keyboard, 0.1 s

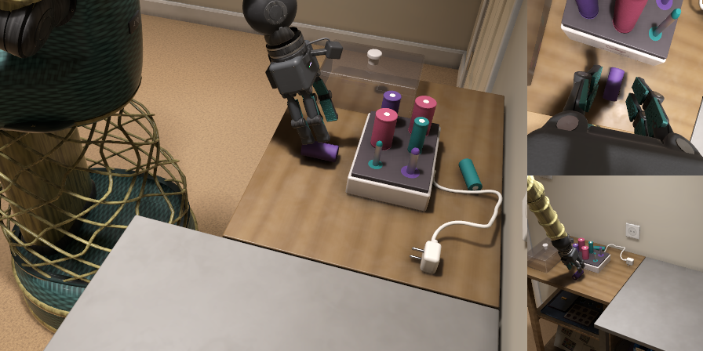R 109 625 817, 40 91 -13, -31 0 -95, 52. Camera 700, 1 68 74, 100 -2 0

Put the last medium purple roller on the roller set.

> f4 s1
